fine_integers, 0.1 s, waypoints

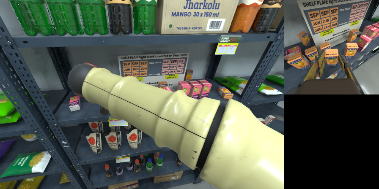R 543 165 108, 71 -37 -59, -46 -89 0, 45. Base. Head -10 32. Camera 62 178 397, 83 -15 -53, -17 -98 0
54291,16469,10848,25538,-6284,12896,4512,0,0,0,-1743,5588

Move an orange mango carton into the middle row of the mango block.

54286,16566,10878,25561,-6197,12968,3572,-18,59,1,-1755,5612
